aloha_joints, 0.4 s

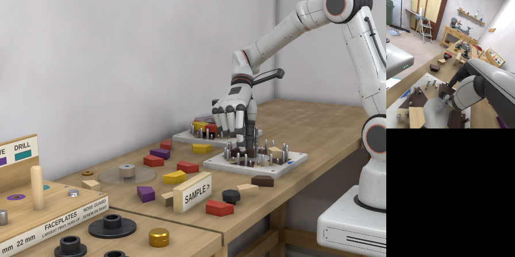R joints 18 19 103 1 111 -156, 466 6 64, -23 16 -96, -7 98 18, 12, tips 21 44 176, 22 90 178, 9 64 89, -14 60 80, -31 59 73. Torso joints 398. Base. Camera -291 1505 503, 52 -83 -22, -85 -53 -1
[0.319, 0.329, 1.799, 0.022, 1.946, -2.729, 0.09, 0.021, 0.044, 0.176, 0.022, 0.090, 0.178, 0.009, 0.064, 0.089, -0.014, 0.060, 0.080, -0.031, 0.059, 0.073, 0.398, 0.000, 0.000, 0.000]

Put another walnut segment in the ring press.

[0.323, 0.336, 1.803, 0.025, 1.936, -2.734, 0.00, 0.023, 0.058, 0.173, 0.023, 0.077, 0.174, 0.009, 0.063, 0.089, -0.015, 0.060, 0.080, -0.030, 0.059, 0.073, 0.398, 0.000, 0.000, 0.000]
